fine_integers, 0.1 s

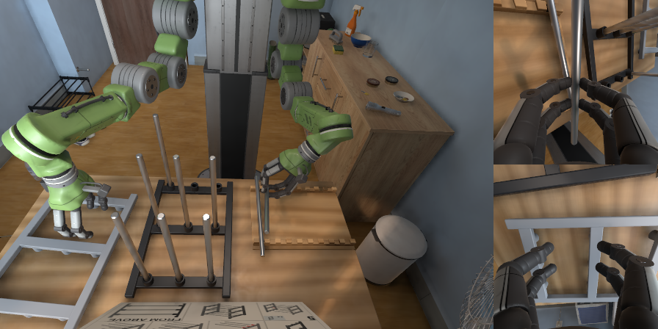R 640 -351 96, 0 0 -100, 100 -9 0, 61, tips 18 -39 147, 18 39 147, -18 39 147, -18 -39 147. L 514 103 83, 11 -59 -80, -19 -80 57, 6, tips 18 10 146, 18 -12 146, -18 -12 146, -18 10 146. Base. Camera 1008 -4 666, -71 6 -70, 2 100 6
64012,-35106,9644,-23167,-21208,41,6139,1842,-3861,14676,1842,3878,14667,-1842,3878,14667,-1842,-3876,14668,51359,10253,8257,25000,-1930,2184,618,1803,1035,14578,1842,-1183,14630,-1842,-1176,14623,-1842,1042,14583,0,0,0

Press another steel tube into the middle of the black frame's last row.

63993,-35102,9654,-23175,-21216,30,6169,1842,-3879,14676,1842,3864,14673,-1842,3864,14673,-1842,-3866,14673,49772,7854,10731,23517,-3872,4027,0,1806,-1411,13183,1842,2381,12377,-1842,2382,12375,-1842,-2419,12308,-4,1,-3
